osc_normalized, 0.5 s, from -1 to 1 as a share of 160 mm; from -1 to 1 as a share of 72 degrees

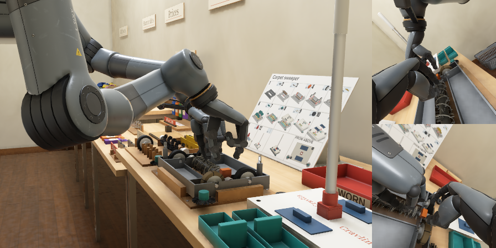R 470 -80 921, 0 0 -100, 98 -18 0, 19, tips 17 22 124, 26 70 125, 6 44 75, -13 40 67. L 457 -2 907, 3 -34 -94, -9 94 -34, 9, tips 17 -32 124, 24 -56 125, 6 -59 125, -13 -40 66. Base. Camera 83 -846 1130, 34 93 -16, 94 -35 0

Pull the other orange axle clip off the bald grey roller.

[0.002, 0.000, -0.021, 0.000, 0.000, 0.000, 0.62, 0.000, 0.000, 0.000, 0.000, 0.000, 0.000, 0.000, 0.000, 0.000, 0.000, 0.000, 0.000, -0.001, -0.016, -0.032, 0.000, 0.000, 0.000, 1.00, 0.001, -0.045, 0.000, -0.001, 0.009, 0.000, 0.000, 0.035, 0.001, 0.000, 0.000, 0.000, 0.000, 0.000, 0.000]
